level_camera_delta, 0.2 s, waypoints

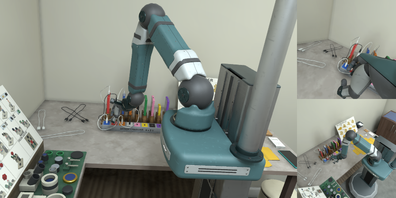R -136 576 1141, -42 91 2, -16 -9 98, 18, tips 17 24 107, 17 70 108, 6 44 74. Base. Camera 707, 4 37 93, 100 -10 0

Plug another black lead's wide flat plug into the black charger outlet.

R502499500500500500499t500500500i499500500m500500500 B511500500
